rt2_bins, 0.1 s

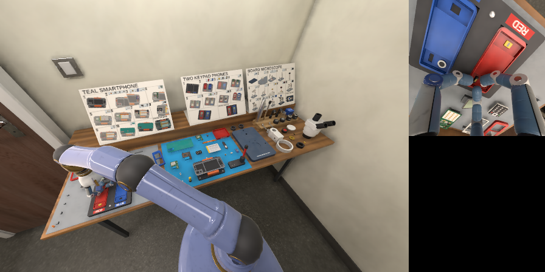R 460 479 17, 0 0 -100, -1 100 0, 15, tips 0 -16 132, 13 7 133, -13 7 132. Base. Camera 18 125 648, 69 -23 -69, -32 -95 0

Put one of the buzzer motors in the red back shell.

0 128 128 128 128 128 128 224 128 128 128 128 128 128 127 128 128 128 128 128
